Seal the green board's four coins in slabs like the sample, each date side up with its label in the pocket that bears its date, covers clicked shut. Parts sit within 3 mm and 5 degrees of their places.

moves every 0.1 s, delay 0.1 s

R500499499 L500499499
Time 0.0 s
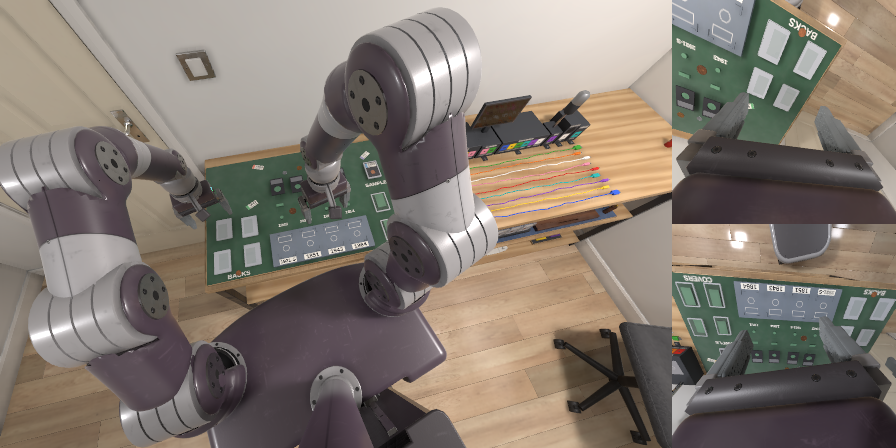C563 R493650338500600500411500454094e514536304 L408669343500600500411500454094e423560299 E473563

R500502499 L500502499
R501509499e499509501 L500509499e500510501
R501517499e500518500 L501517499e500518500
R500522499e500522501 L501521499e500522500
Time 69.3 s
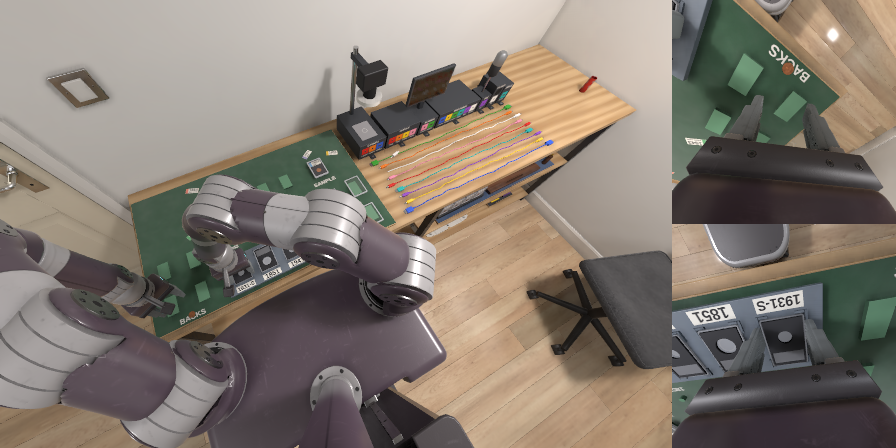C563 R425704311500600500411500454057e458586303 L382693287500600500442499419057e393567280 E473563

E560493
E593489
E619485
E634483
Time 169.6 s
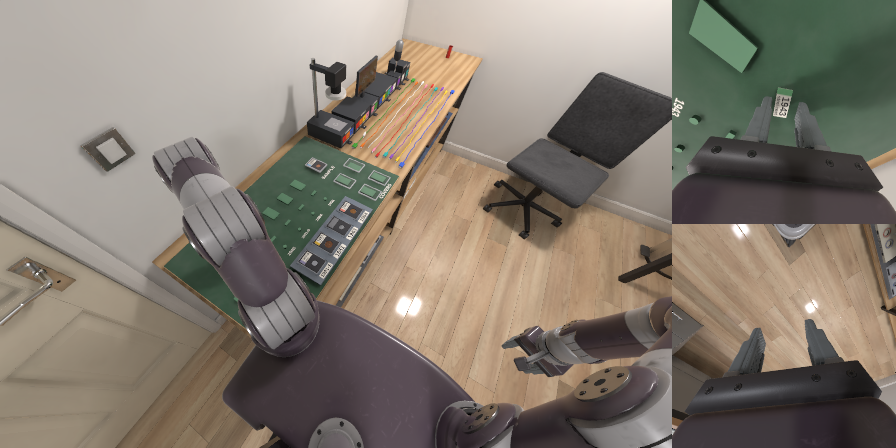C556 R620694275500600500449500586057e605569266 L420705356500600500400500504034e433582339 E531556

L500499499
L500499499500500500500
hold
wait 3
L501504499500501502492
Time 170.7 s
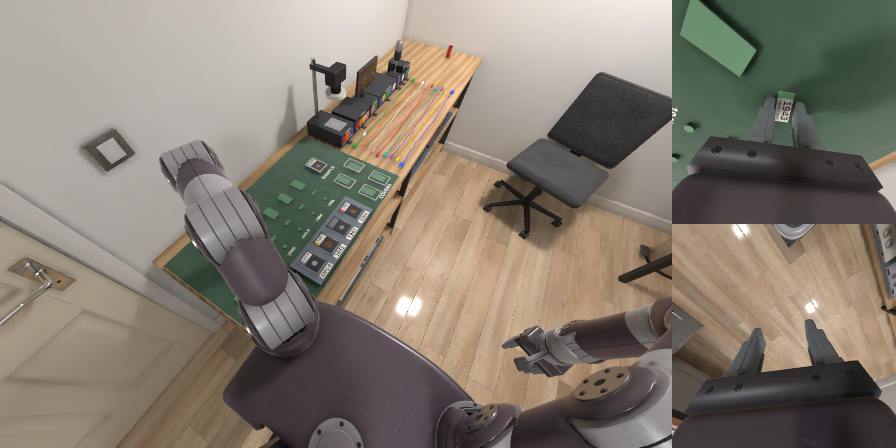C556 R620694276500600500449500586057e605569266 L420708356497600500400497505027e434584340 E531556

hold
L498503499
L496503499500498500500
L492503498500487500500
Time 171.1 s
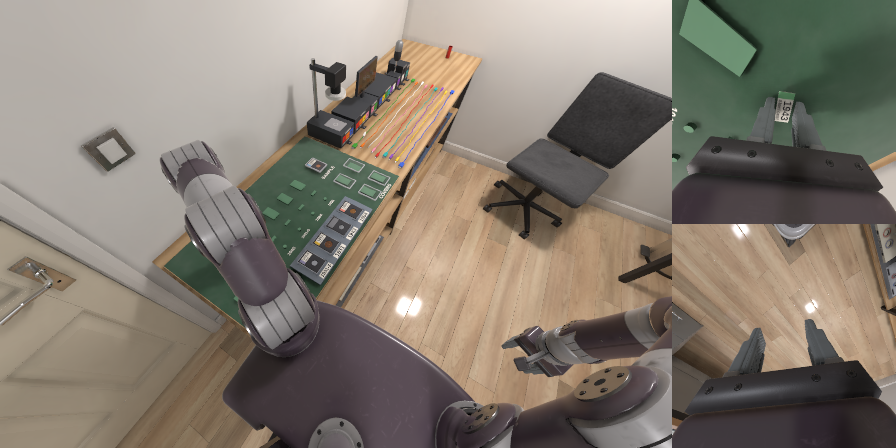C556 R620694276500600500449500586057e605569267 L420708356497600500400497505027e433584340 E531556

L487503497500474501500
L484503496500466501500
L486503493500463501500
L488503492500461501500
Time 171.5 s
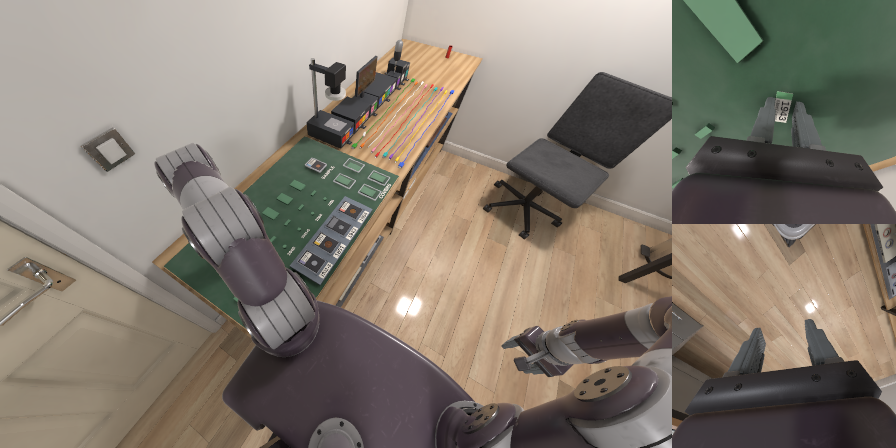C556 R620694276500600500449500586057e605569267 L415709355498600499409497458026e431585338 E531556

L490503490500463501500
L489503488500472501500
L489503486499483500500
L488503485499492500500
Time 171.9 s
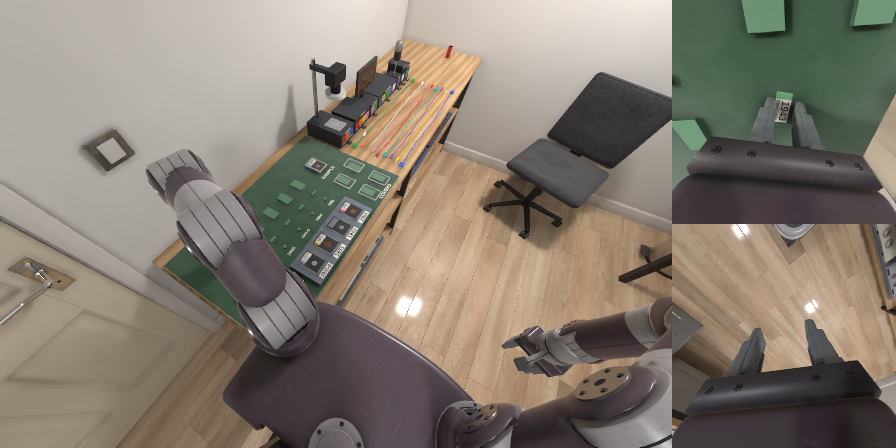C556 R620694276500600500449500586057e604569267 L411708351498600498433497426026e428586334 E531556

L488503484
L488503483
L488503484
L488503484
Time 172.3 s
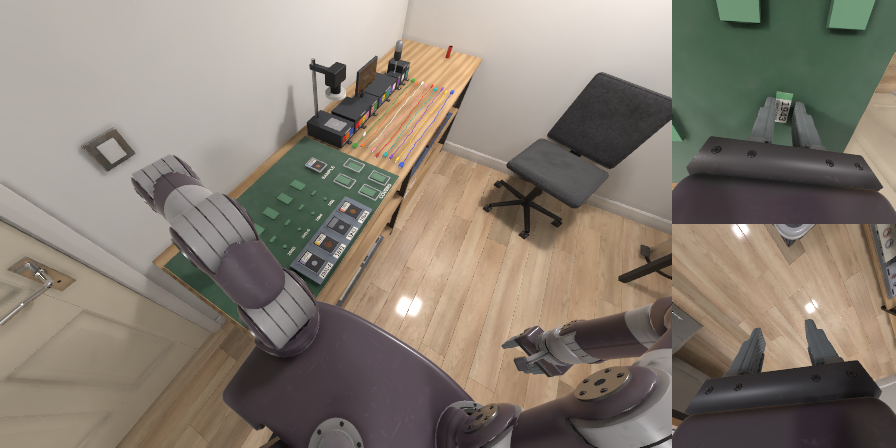C556 R620694276500600500449500586057e605569267 L406708345498600498436497423028e424585330 E531556

L486503483
L486503482
L487503483499499501500
L489503484499495501500
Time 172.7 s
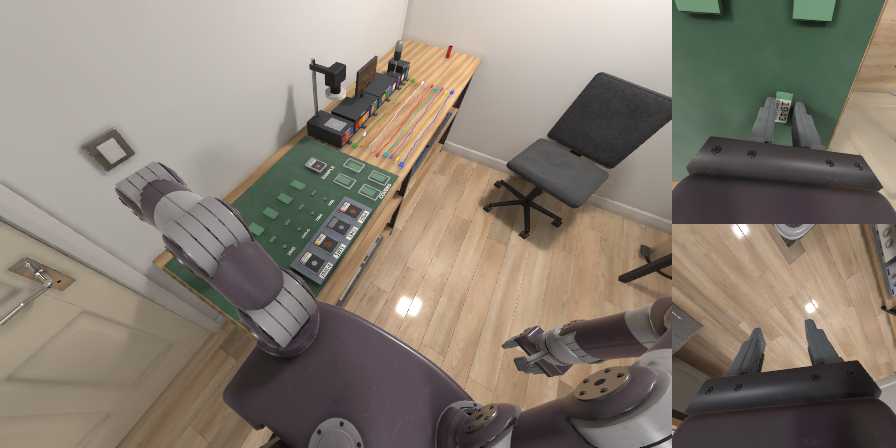C556 R620694276500600500449500586057e605569267 L400709339498600498436498423026e420585325 E531556

L490503485499491501500
L492503488499491500500
L494503492499493500500
hold
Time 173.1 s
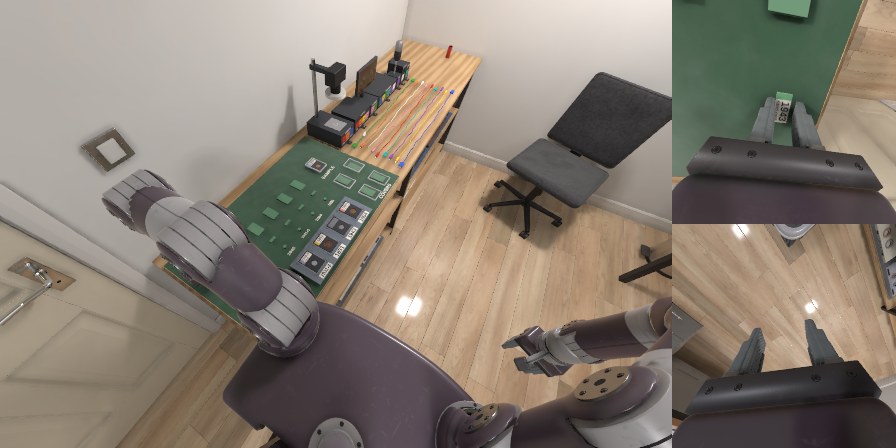C556 R620694276500600500449500586057e605569267 L396709333499600498445497416026e417586322 E531556

L500503498
hold
hold
hold
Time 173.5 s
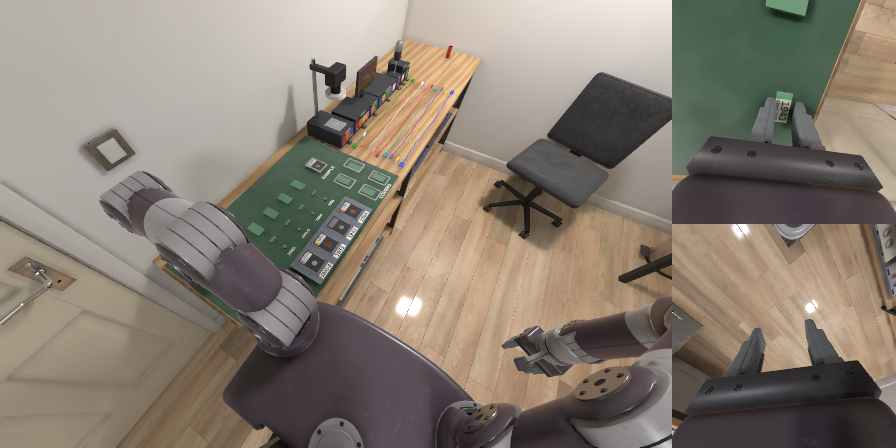C556 R620694276500600500449500586057e605569267 L396709333499600497446497416026e417586322 E531556

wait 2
L498503496500499501500
L497503493500495501500
L496503490499483500500
L497503488499471500500
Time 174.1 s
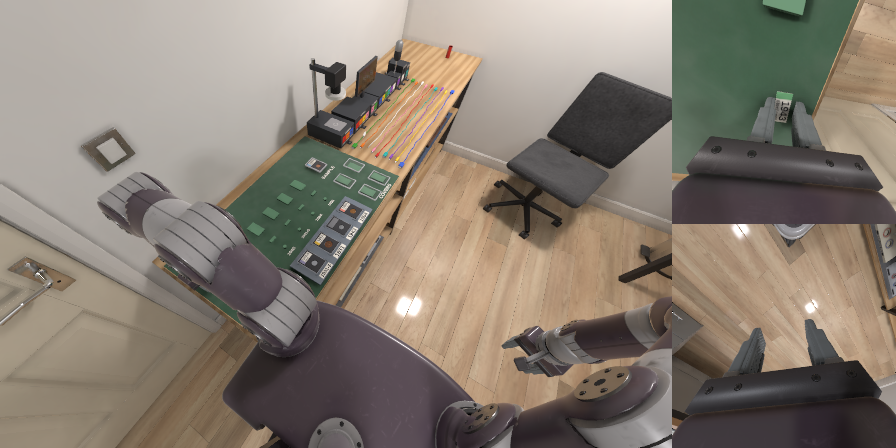C556 R620694276500600500449500586057e605569267 L395708331498600498452497412026e416586320 E531556

L498503487500465500500
L499503486500462500500
L501503486499462500500
L504503486499461500500
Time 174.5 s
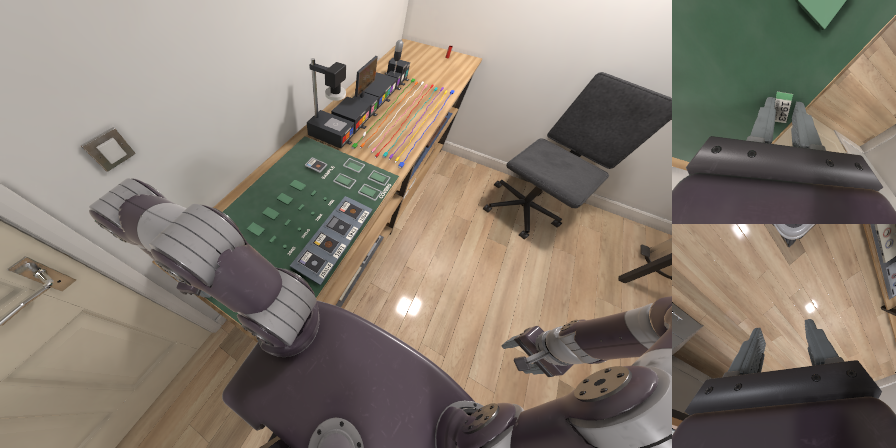C556 R620694276500600500449500586057e605569267 L394709326500600498504498400026e415585316 E531556

L506503487499461500500
L507503487499462500500
L508503488500462500500
L510504489500463499500
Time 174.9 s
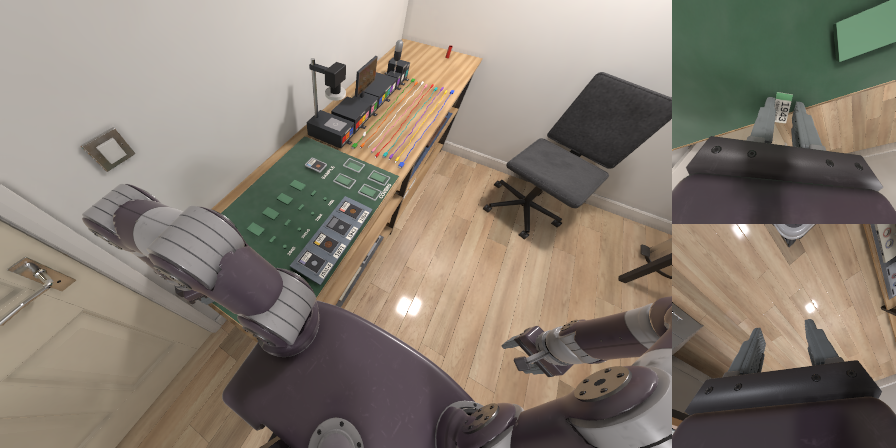C556 R620694276500600500449500586057e605569267 L397708321501600498558498419026e415585313 E531556

L508503493499472499500
L506503496499482499500
L503501498500491500500
L499499498501497502500
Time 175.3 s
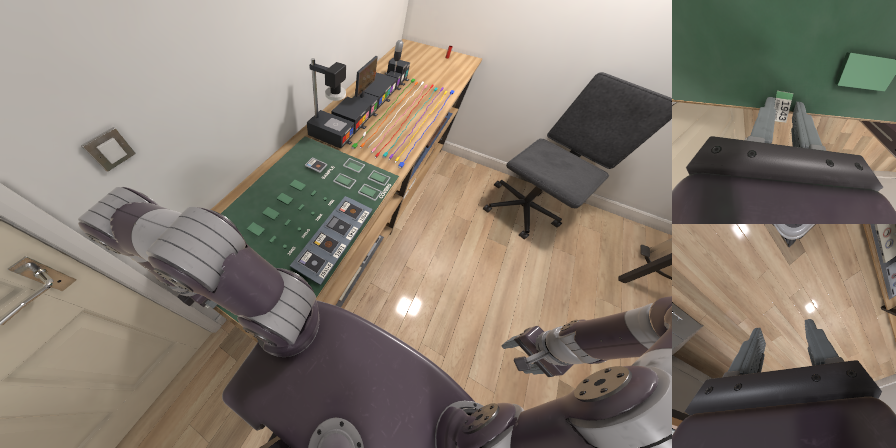C556 R620694276500600500449500586057e605569267 L400708318501600499584498446026e416584311 E531556

L494498494
L492498488
L493499487
L495500490
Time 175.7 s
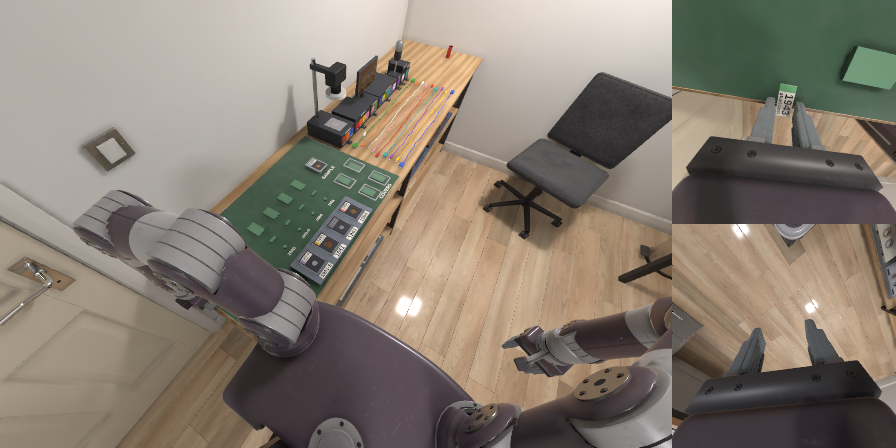C556 R620694276500600500449500586057e605569266 L397708315500600500584500446026e415584308 E531556

hold
L500499499
hold
hold
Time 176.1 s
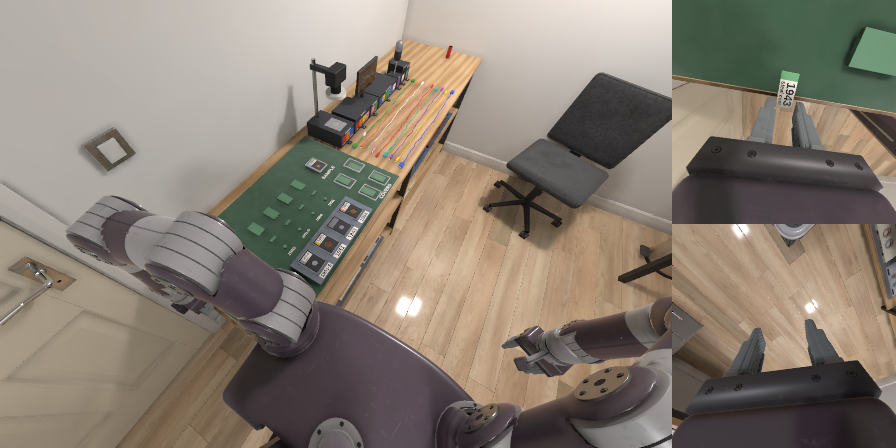C556 R620694276500600500449500586057e605569266 L396708313500600500584500446026e415584307 E531556

hold
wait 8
L501500501
hold
L501501501
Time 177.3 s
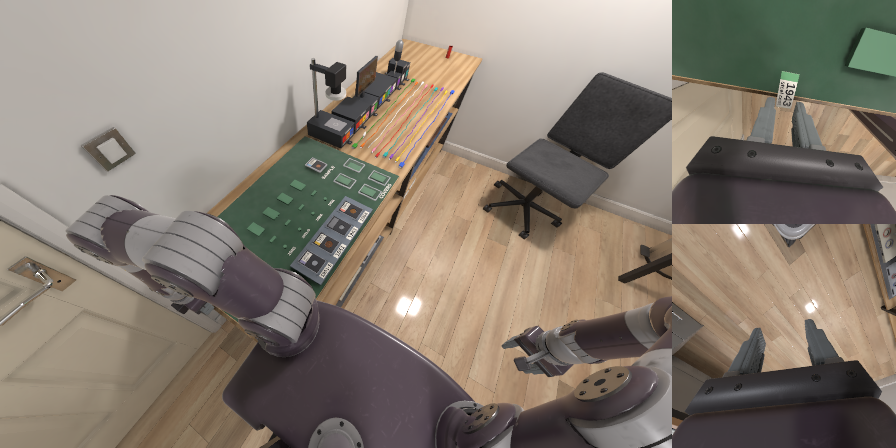C556 R620694276500600500449500586057e605569266 L396708314500600500584500446026e415584307 E531556

L501502500
L500502500
hold
hold
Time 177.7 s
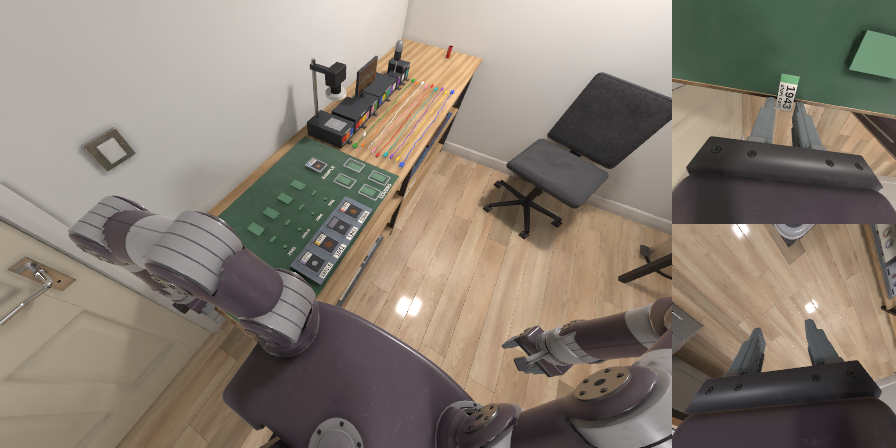C556 R620694276500600500449500586057e605569266 L396709314500600500584500446026e414585308 E531556

L501499499501500500497
hold
L500499500500500500500
L500499500500500500497
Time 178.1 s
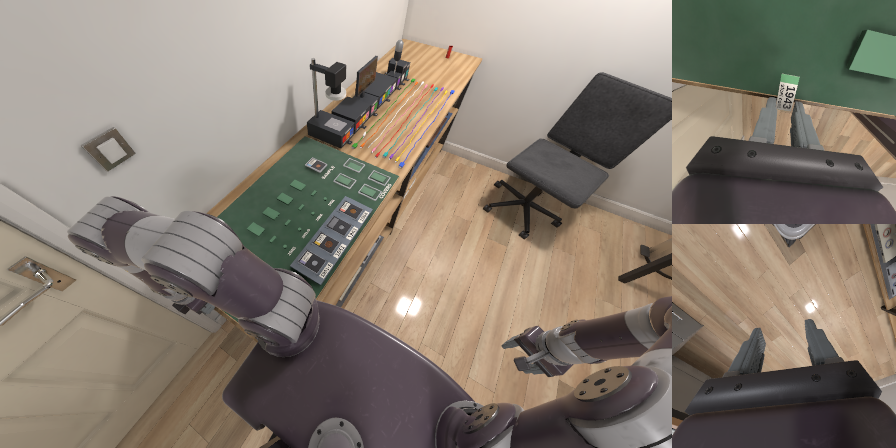C556 R620694276500600500449500586057e605569266 L397709314500600500584500446023e414585307 E531556

hold
L501499499500500500497
hold
hold
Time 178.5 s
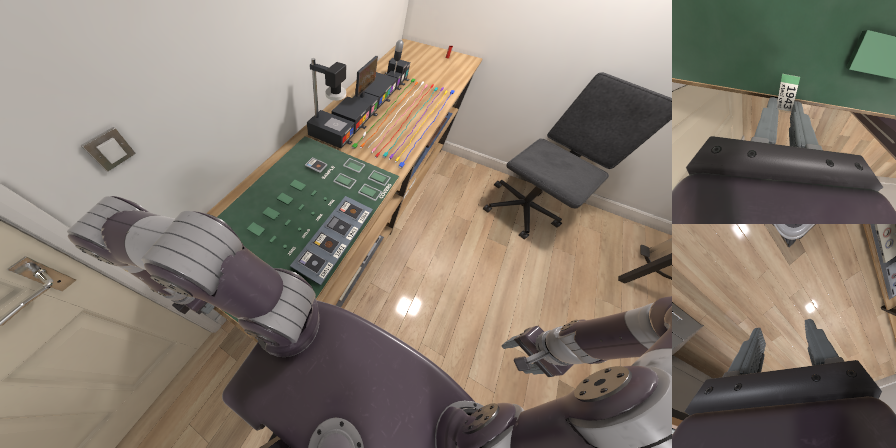C556 R620694276500600500449500586057e605569266 L397709314500600500584500446020e414584307 E531556

L500500500500500500496
L500500500500500500509
hold
hold
hold
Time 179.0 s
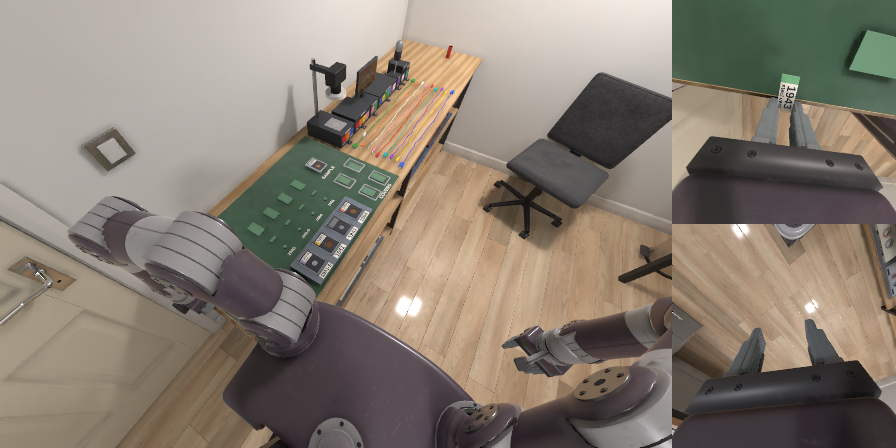C556 R620694276500600500449500586057e605569267 L396709314500600500584500446020e414585307 E531556

hold
L500495500
L501490500500501500500
L507487504500506500500
L514485511500512500500
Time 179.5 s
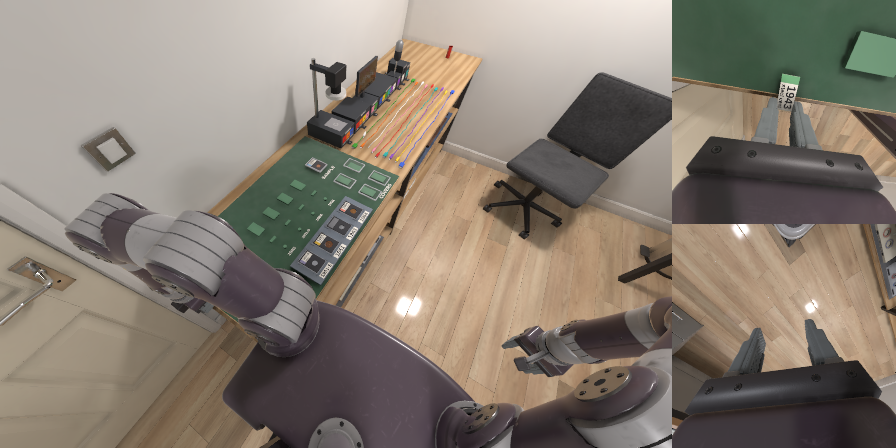C556 R620694276500600500449500586057e605569267 L399705316500600500581500441020e416581308 E531556

R501500500 L524484519500520500500
L533484525500527500500
L539487530500533500500
L542491534500536499500
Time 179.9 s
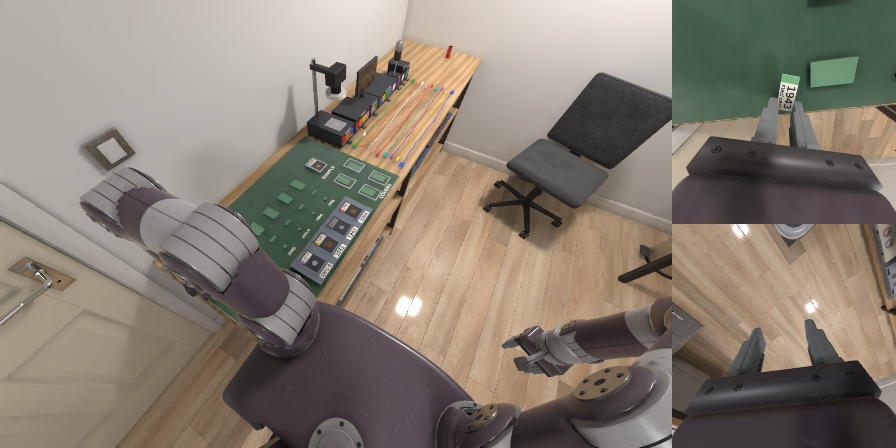C556 R620694276500600500449500586057e605569267 L411699325499600500554501416020e426574316 E531556

L543495535500537499500
L543498535500537499500
L543500534500537499500
L544500534501538499500
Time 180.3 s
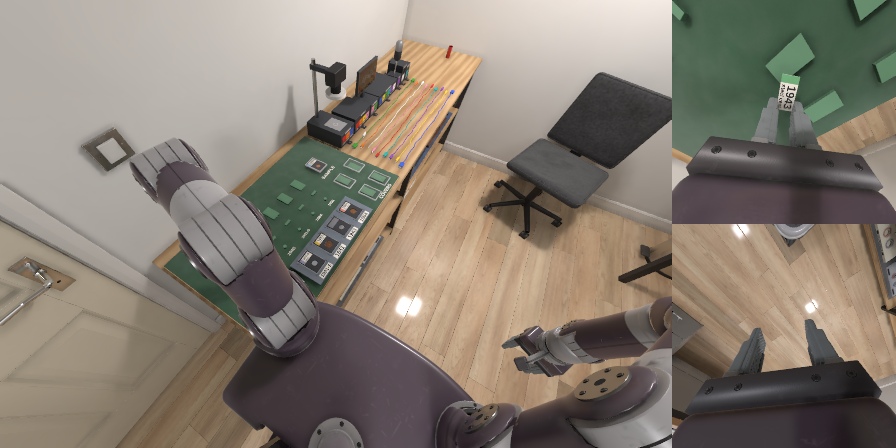C556 R620694276500600500449500586057e605569266 L429698340499600499500499400020e439572329 E531556

L544500534501538499500
L543499534500537500500
L543499535500537500500
L544499535501537499500
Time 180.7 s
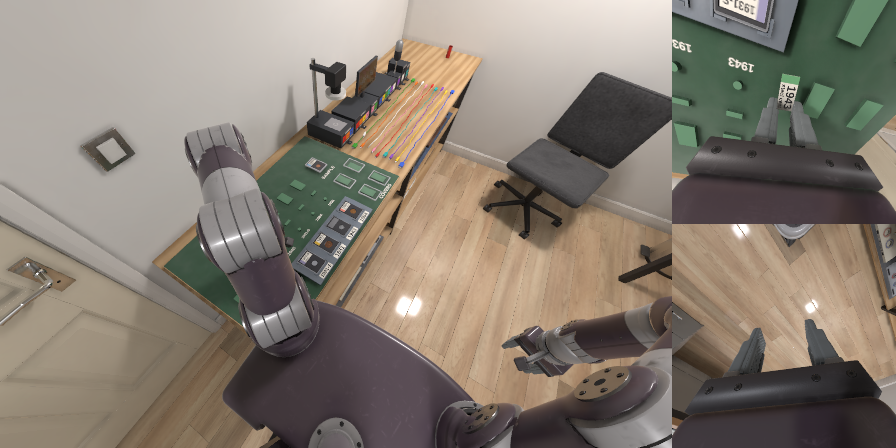C556 R620694276500600500449500586057e605569266 L448698356499600499445499416020e455573339 E531556

L544500534501537498500
L543500534500538499500
L543499534500538499500
L543499534501537499500
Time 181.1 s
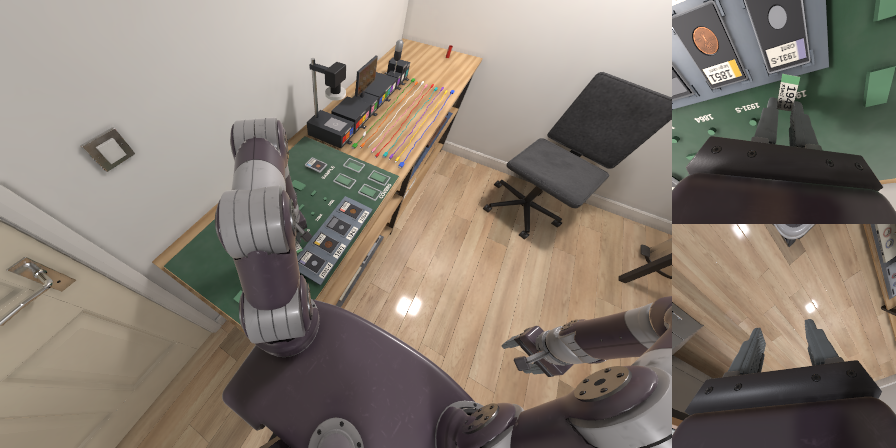C556 R620694275500600500449500586057e605569266 L467698370499600499409499460020e470575346 E531556

L543499534501537499500
L543499535500538499500
L543500534500537499500
L541502533501535499500
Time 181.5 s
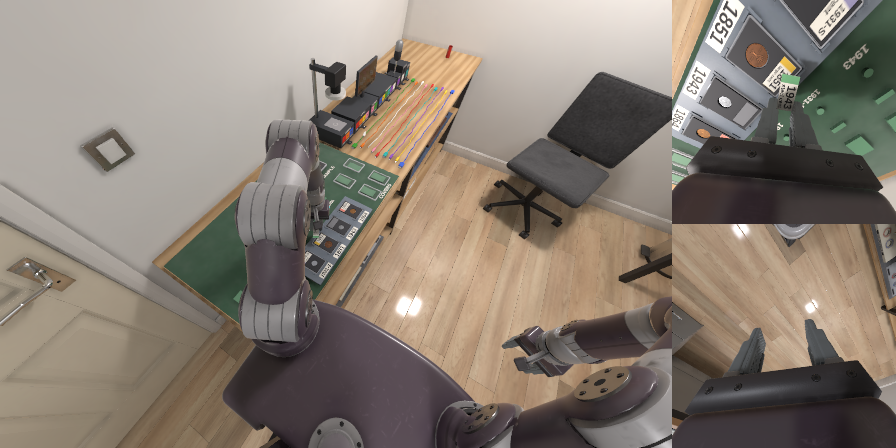C556 R620694275500600500449500586057e604569266 L486698386499600499401499515020e482581351 E531556

L535504528501530499500
L527506521501524499500
L517506514501516499500
L510505508501509500500
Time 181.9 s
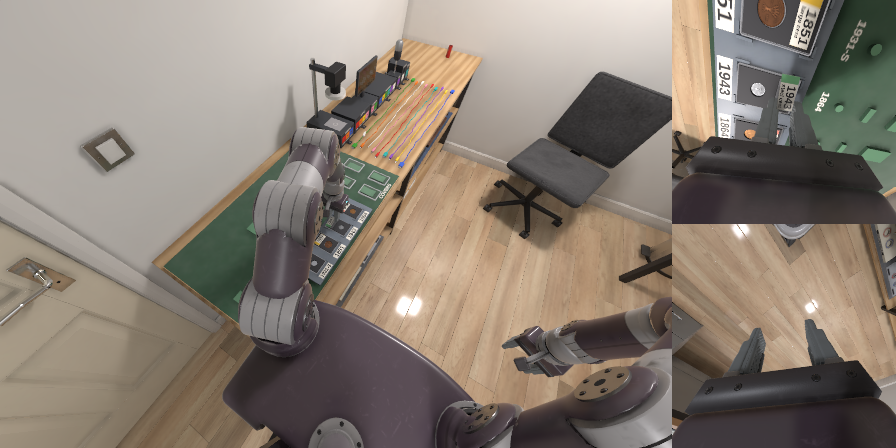C556 R619694275500600500449500586057e604569266 L498701396500600500414500551020e489588354 E531556

L504503504500504500500
hold
hold
hold
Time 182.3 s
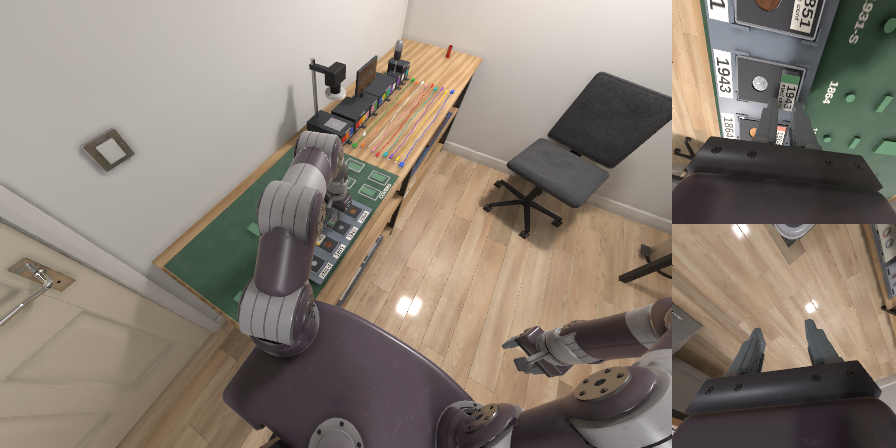C556 R620694275500600500449500586057e604569266 L499702396500600500415500553020e490589355 E531556

hold
hold
L499499499
hold
L499499499
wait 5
L499502499
L500505498500501500500
L500505498
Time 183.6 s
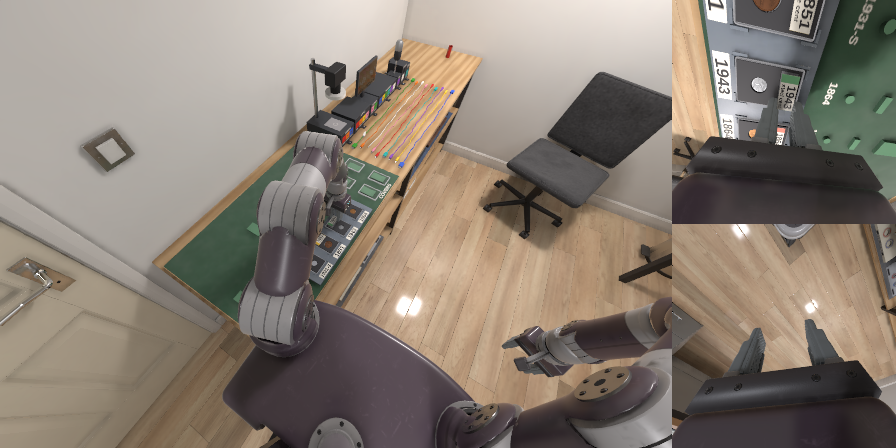C556 R620694275500600500449500586057e604569266 L499703396500600500416500554020e490590355 E531556

L500503499
hold
L499500499501500500510
L499499499501500500506
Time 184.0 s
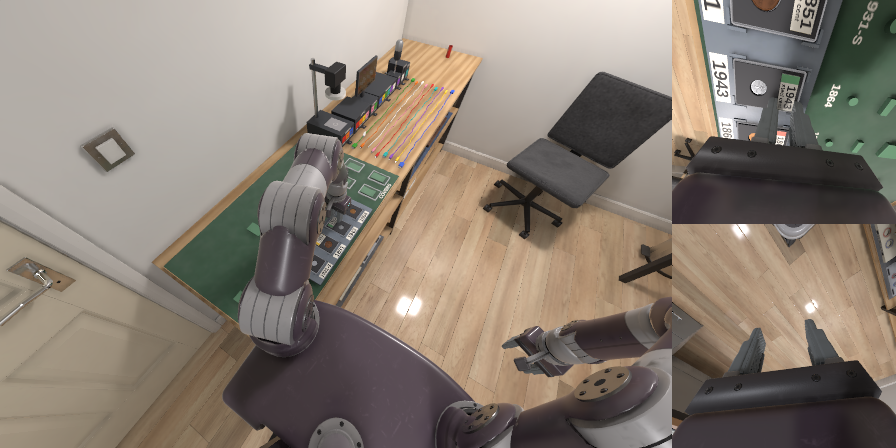C556 R620694275500600500449500586057e604569266 L499704396500600500416500554025e490591355 E531556

hold
hold
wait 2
L500494499
L500488499
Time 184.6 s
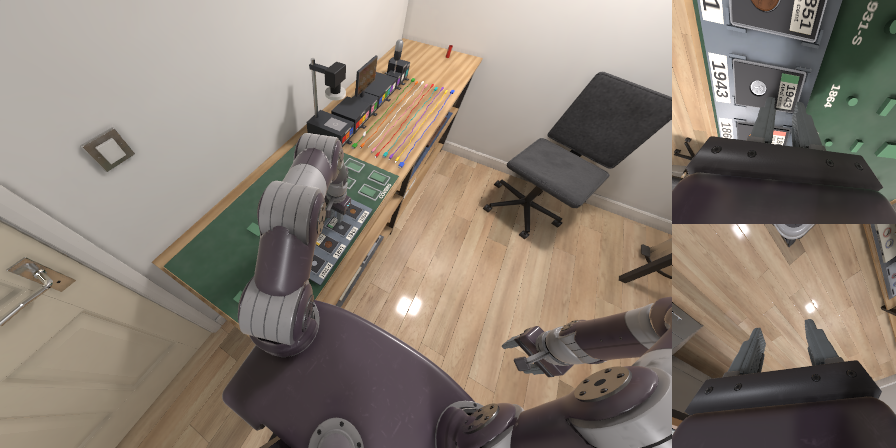C556 R620694275500600500449500586057e604569266 L499704396500600500416499554026e490590355 E531556

L499484499
L499484499
L500490499
L500496500
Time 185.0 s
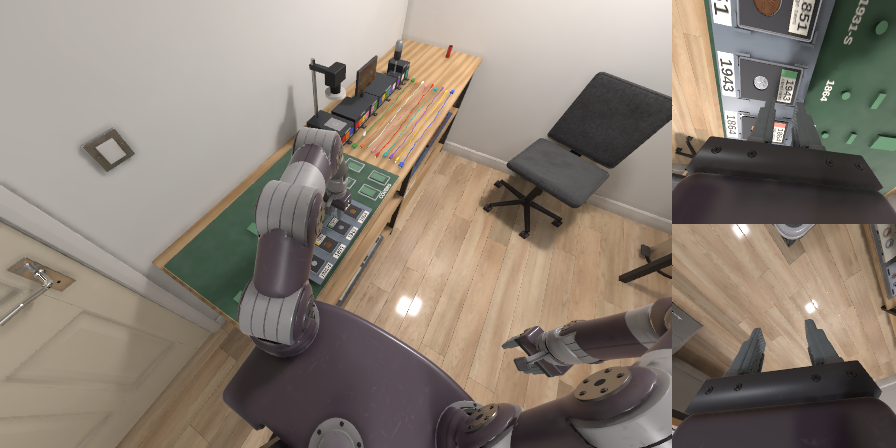C556 R620694275500600500449500586057e604569266 L499698396500600501416499554026e490585353 E531556

hold
hold
hold
B501499503
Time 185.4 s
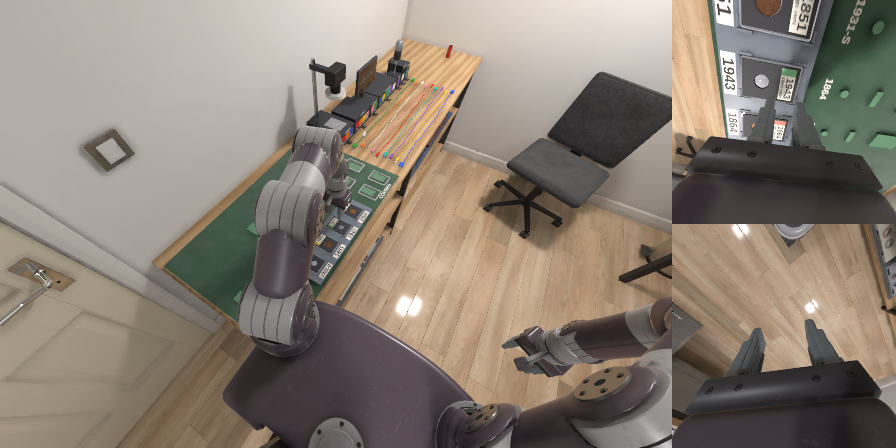C556 R620694275500600500449500586057e604569266 L499698396500600501416499554026e490585353 E531556

B503497509
B505494517
B506491523
B508489529
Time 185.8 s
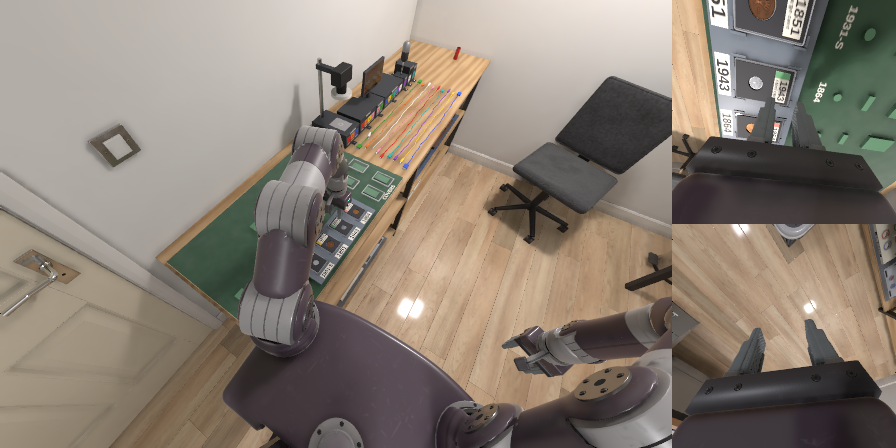C556 R620694275500600500449500586057e605569266 L499698396500600500416499554026e490586353 E532556

B510487535
B511485541
B513483547
B515482552
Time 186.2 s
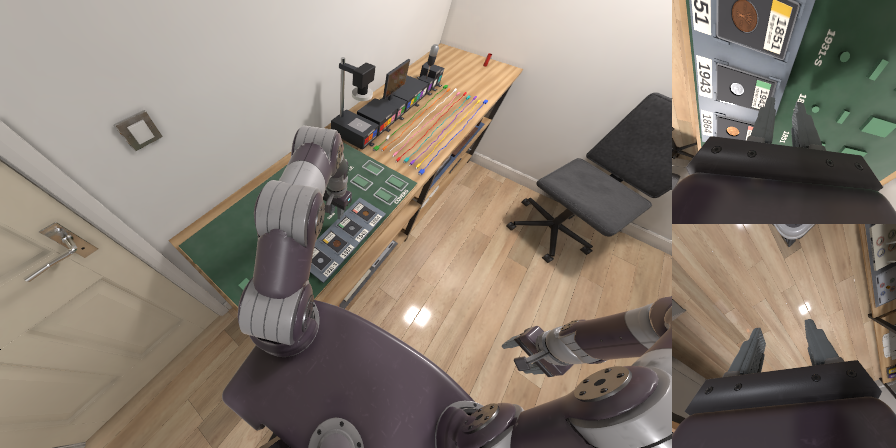C556 R620694275500600500449500586057e605569266 L499698396500600501416499554026e490586354 E531556

B516480558
B517478562
B519477566
B521475570
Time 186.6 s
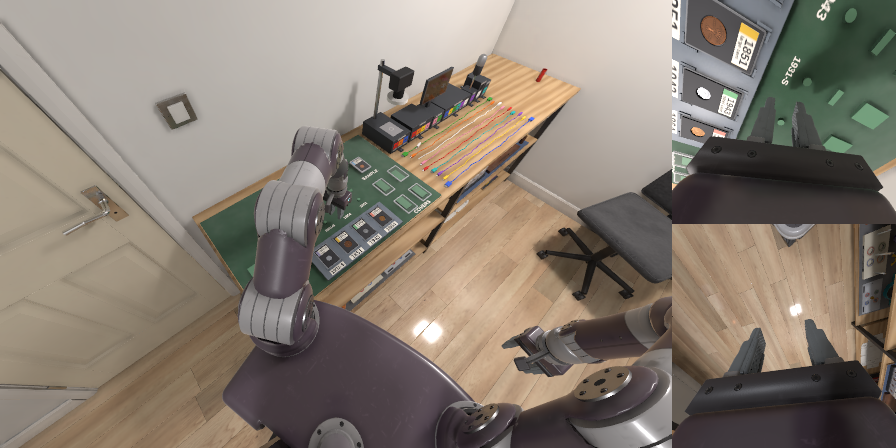C556 R620694276500600500449500586057e605569266 L499698396500600501416499554026e490586354 E531556

B521474573
B522473576
B523473579
B523472580
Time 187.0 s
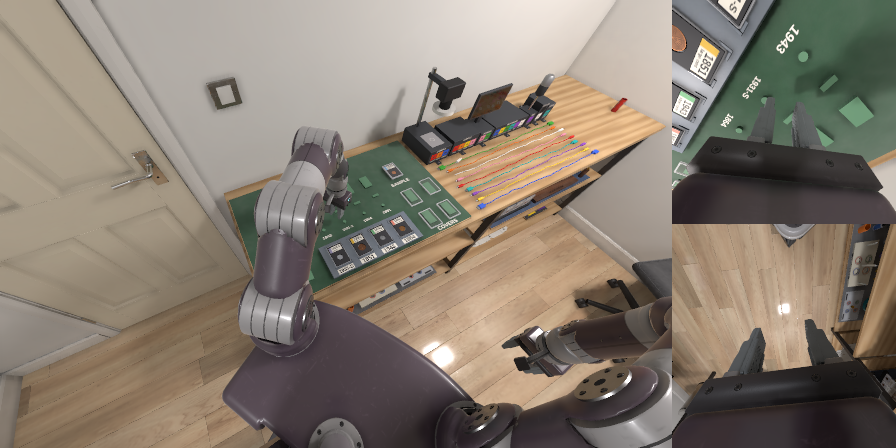C556 R620694276500600500449500586057e604569266 L499698396500600501416499554026e490586354 E531556

B523472581
B524471583
B524471583
B524471582
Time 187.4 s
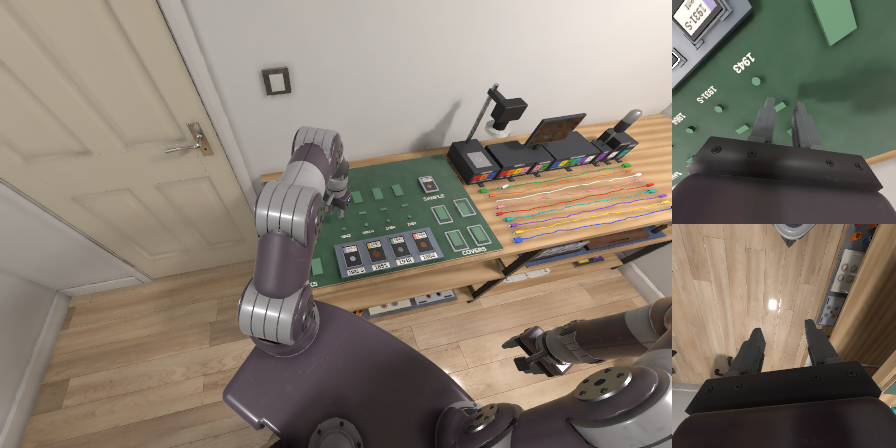C556 R619694275500600500449500586057e603569263 L499698396500600501416499554026e491586354 E531556

B524472581
B524472580
B522473578
B522474576
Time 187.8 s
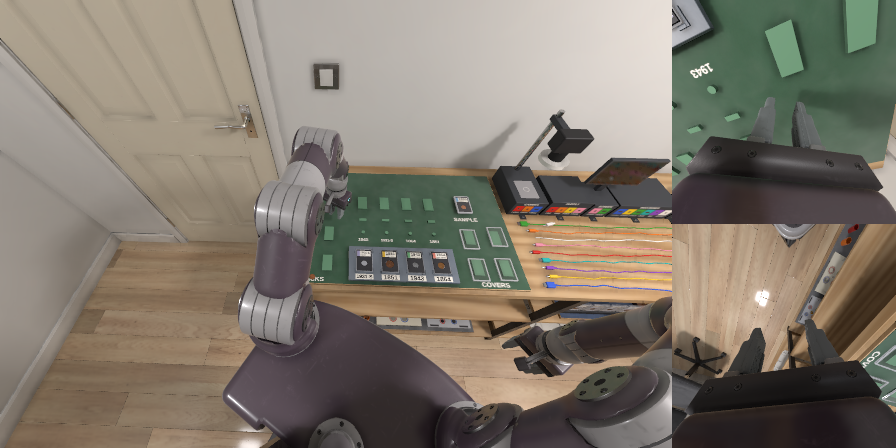C556 R619694275500600500449500586057e604569266 L499698396500600501416499554026e489586353 E531556

B521475572
B520476569
B518477565
B517478561
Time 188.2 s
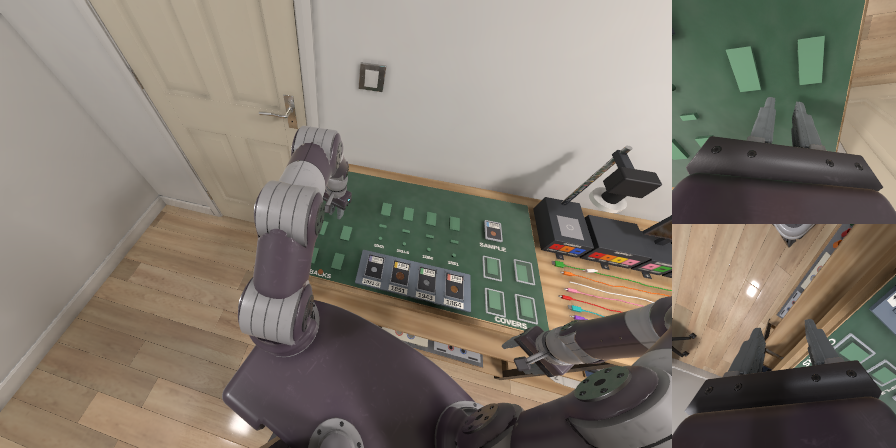C556 R619694275500600500449500586057e604569266 L499698396500600501416499554026e489586353 E531556

B516480556
B514482550
B512484545
B511486540
